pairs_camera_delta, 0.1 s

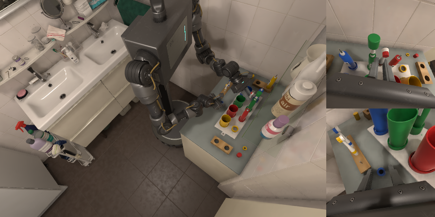R 420 -48 1180, 75 0 66, 41 78 -48, 44. L 518 -69 990, 62 76 19, -73 65 -20, 13. Base. Camera 1093, -16 -46 -88

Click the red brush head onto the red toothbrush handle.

R: position x=+0 y=+0 z=+0 | L: position x=-14 y=+29 z=-30 rotation rx=+0.3 ry=+0.7 rz=+1.4 grip=-13 | base forward=+0 left=+0 turn_left=+0.0
